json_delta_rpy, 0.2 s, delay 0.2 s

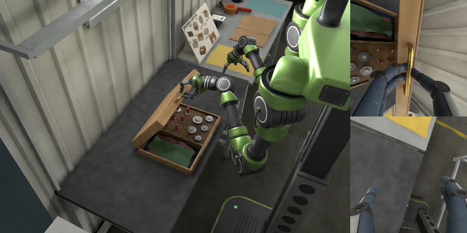R 415 -575 170, -8 -28 -96, -90 -39 19, 126, tips 0 -75 146, 12 74 146, -12 74 146. L 534 -74 343, 68 0 -74, 74 0 68, 0, tips 0 9 145, 12 -7 146, -12 -8 146. Base. Camera 65 947 1357, 31 -62 -73, -89 -45 0

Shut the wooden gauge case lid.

{"left": {"position": {"x": -17.3, "y": -0.5, "z": -12.6}, "rotation": {"roll": 0.2, "pitch": -0.6, "yaw": 0.0}}}
